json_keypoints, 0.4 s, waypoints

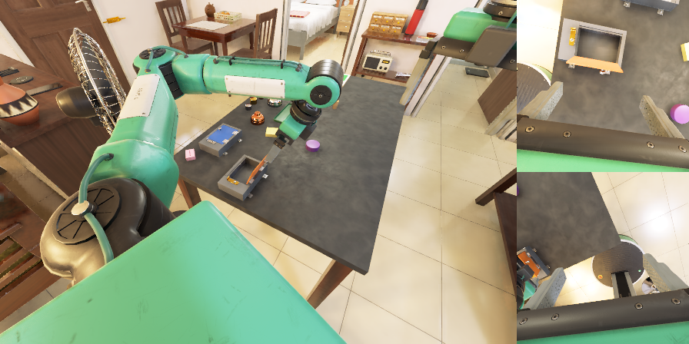R 530 70 382, 0 0 -100, 0 -100 0, 110. L 467 348 180, -9 38 -92, 96 27 1, 110. Camera 110 60 554, 47 50 -73, 73 -69 0
{"right": {"points": [530.2, 70.5, 501.9, 530.0, 135.4, 381.8, 529.9, 5.4, 382.0]}, "left": {"points": [478.3, 302.5, 290.8, 530.0, 365.3, 181.2, 404.7, 330.6, 179.4]}}

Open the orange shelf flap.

{"right": {"points": [530.3, 70.7, 501.7, 530.2, 135.7, 381.7, 530.1, 5.7, 381.7]}, "left": {"points": [478.7, 302.1, 293.9, 530.0, 364.9, 184.1, 404.7, 330.1, 182.7]}}
